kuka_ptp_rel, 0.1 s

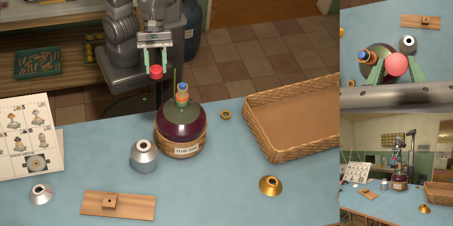R joints -106 1 102 -25 49 -135, 70 432 354, 18 55 -82, 95 -30 0, 42. Torso joints 419. Base. Camera 375 1258 1230, -25 -57 -78, -92 39 1

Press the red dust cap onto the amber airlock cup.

PTP_REL {A1 -1.04, A2 0.08, A3 -0.15, A4 0.27, A5 0.40, A6 0.10}
GRIP(32.2)
